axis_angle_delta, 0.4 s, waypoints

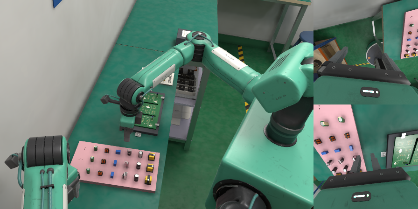R 515 -49 72, 0 -1 -100, 40 -92 1, 31. L 440 376 223, 0 0 -100, 0 -100 0, 110. Camera 109 632 915, 31 -69 -65, -86 -49 11

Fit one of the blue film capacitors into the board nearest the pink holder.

right position: -1.6 10.1 -1.1; rotation: 0.47 0.47 0.75 0.7
left position: 0.0 0.0 0.0
